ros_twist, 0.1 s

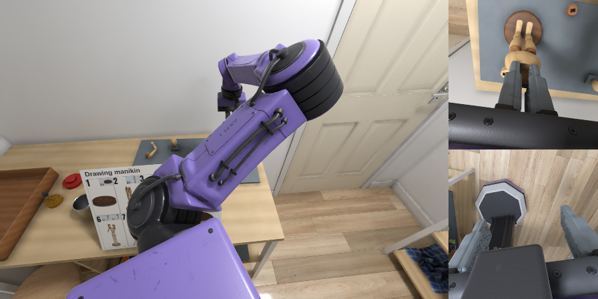R 435 -300 371, 0 0 -100, 0 -100 0, 94. L 375 557 267, 0 0 -100, -89 45 0, 11. Base. Head 62 47. Camera 88 71 722, 32 61 -73, 88 -47 0

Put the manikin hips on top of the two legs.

right_twist: {linear: {x: 0.000, y: 0.000, z: 0.000}, angular: {x: 0.00, y: 0.00, z: 0.00}}
right_gripper: {position: 0.094}
left_twist: {linear: {x: 0.000, y: -0.001, z: -0.029}, angular: {x: -0.08, y: 0.05, z: -0.01}}
left_gripper: {position: 0.000}
cmd_vel: {linear: {x: 0.000, y: 0.000}, angular: {z: 0.00}}
head: {pan: 0.00, tilt: 0.00}
